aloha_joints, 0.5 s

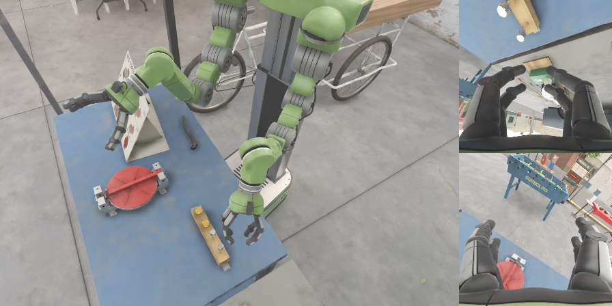R joints -20 40 19 89 130 96 -137, 754 -45 1227, 93 -3 -35, 15 -88 46, 126, tips 18 -74 147, 18 74 147, -18 74 147, -18 -74 147. L joints 17 7 52 73 36 -126 -18, 613 395 1011, 46 28 -84, -71 69 -15, 33, tips 18 25 147, 18 -24 146, -18 -25 147, -18 24 146. Torso joints 681. Base. Camera 858 557 1768, -45 -41 -79, -71 70 4
[0.291, 0.130, 0.905, 1.281, 0.632, -2.197, -0.315, 0.26, 0.018, 0.025, 0.147, 0.018, -0.024, 0.146, -0.018, -0.025, 0.147, -0.018, 0.024, 0.146, -0.347, 0.693, 0.323, 1.560, 2.274, 1.679, -2.386, 1.00, 0.018, -0.074, 0.147, 0.018, 0.074, 0.147, -0.018, 0.074, 0.147, -0.018, -0.074, 0.147, 0.681, 0.000, 0.000, 0.000]

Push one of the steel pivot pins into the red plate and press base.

[-0.022, 0.023, 0.838, 1.382, 0.183, -2.099, -0.132, 0.26, 0.018, 0.025, 0.147, 0.018, -0.024, 0.147, -0.018, -0.025, 0.147, -0.018, 0.024, 0.147, -0.347, 0.694, 0.323, 1.560, 2.275, 1.678, -2.386, 1.00, 0.018, -0.074, 0.147, 0.018, 0.074, 0.147, -0.018, 0.074, 0.147, -0.018, -0.074, 0.147, 0.681, 0.000, 0.000, 0.000]
